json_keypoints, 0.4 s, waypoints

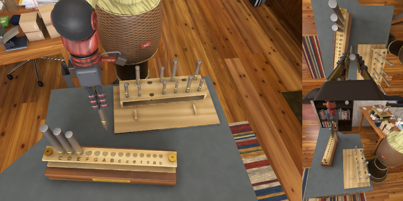R 613 -403 330, -1 1 -100, -93 37 1, 20. Camera 1012 -478 860, -49 32 -81, 52 85 2
{"arm": {"points": [614.5, -404.7, 450.5, 631.9, -410.7, 330.2, 594.6, -395.7, 330.8]}}

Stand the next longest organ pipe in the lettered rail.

{"arm": {"points": [653.0, -492.9, 453.6, 662.1, -496.5, 333.6, 643.2, -488.9, 333.7]}}
